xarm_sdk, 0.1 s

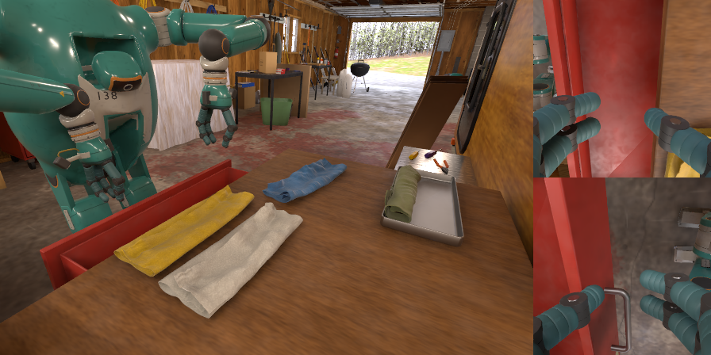R 244 -133 793, 21 10 -97, -98 -4 -22, 28, tips 0 -23 145, 12 22 147, -12 22 147. L 390 97 906, 0 0 -100, 100 -1 0, 35, tips 0 27 145, 12 -25 146, -12 -25 147. Base. Camera 895 -473 1138, -47 78 -41, 85 53 3
right.set_servo_cartesian([244.3, -132.6, 792.8, -167.5, 5.1, -86.4])
right.set_gripper_position(191)
right.move_thumb(0.0, -23.2, 145.3)
right.move_index(11.5, 22.3, 146.7)
right.move_middle(-11.5, 22.2, 146.9)
left.set_servo_cartesian([390.2, 97.5, 906.2, 179.9, 0.2, 89.3])
left.set_gripper_position(236)
left.move_thumb(0.0, 26.7, 144.8)
left.move_index(11.5, -25.4, 146.5)
left.move_middle(-11.5, -25.3, 146.5)
base.move(0.0, 0.0, 0.0)

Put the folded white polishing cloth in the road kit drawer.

right.set_servo_cartesian([263.1, -141.8, 800.7, -170.2, 4.0, -86.6])
right.set_gripper_position(199)
right.move_thumb(0.0, -23.6, 145.2)
right.move_index(11.5, 23.1, 146.7)
right.move_middle(-11.5, 23.1, 146.9)
left.set_servo_cartesian([404.1, 85.1, 905.2, 179.8, 0.3, 89.3])
left.move_thumb(0.0, 26.7, 145.8)
left.move_index(11.5, -24.9, 146.6)
left.move_middle(-11.5, -25.1, 146.7)
base.move(-0.2, 0.0, 0.0)
